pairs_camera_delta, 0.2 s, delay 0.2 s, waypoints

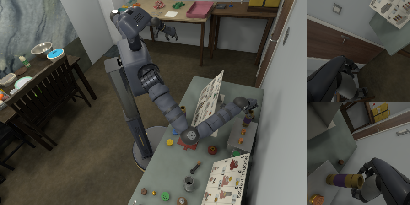R 584 62 1075, 56 67 48, 40 -73 56, 24, tips 15 19 124, 15 73 125, 7 45 63, -10 43 56, -22 41 51. L 157 -531 1499, 25 28 93, -95 -10 29, 32, tips 15 -15 124, 15 -79 126, 6 -43 74, -10 -41 66, -22 -39 59. Base. Camera 1963, -15 -65 -74

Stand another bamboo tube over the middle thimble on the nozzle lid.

R: position x=+0 y=+0 z=+0 rotation rx=-0.2 ry=-0.3 rz=-0.1 grip=+9 thumb thumb_x=+0 thumb_y=-5 thumb_z=+0 index index_x=+0 index_y=+7 index_z=+0 middle middle_x=+0 middle_y=-1 middle_z=+7 ring ring_x=+0 ring_y=-2 ring_z=+6 little little_x=+0 little_y=-2 little_z=+5 | L: position x=+0 y=+0 z=+0 grip=-1 thumb thumb_x=+1 thumb_y=+0 thumb_z=+0 index index_x=+0 index_y=+0 index_z=+0 middle middle_x=+0 middle_y=+0 middle_z=+0 ring ring_x=+0 ring_y=+0 ring_z=+0 little little_x=+0 little_y=+0 little_z=+0 | base forward=+0 left=+0 turn_left=+0.0
